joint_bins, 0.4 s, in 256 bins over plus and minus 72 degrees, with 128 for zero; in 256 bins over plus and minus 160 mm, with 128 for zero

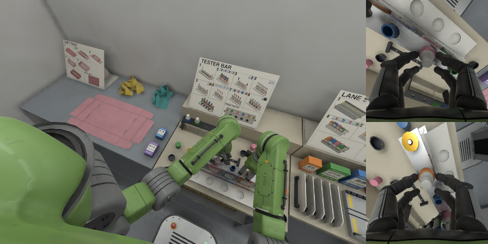R joints -8 -23 62 69 127 139 -22, 449 -143 146, 0 0 -100, -92 39 0, 33, tips 18 -25 146, 18 25 147, -18 24 146, -18 -24 146. L joints -26 -12 63 54 48 -132 15, 460 9 145, 0 0 -100, -51 86 0, 33, tips 18 24 146, 18 -25 146, -18 -24 147, -18 24 146. Torso joints 813. Base. Camera 101 30 852, 55 24 -80, 40 -92 0

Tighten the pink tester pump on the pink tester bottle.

128 116 143 121 133 120 48 68 128 128 128 128 128 128 128 128 128 128 128 128 128 116 145 119 123 136 207 67 128 128 128 128 128 128 128 128 128 128 128 128 128 128 128 128
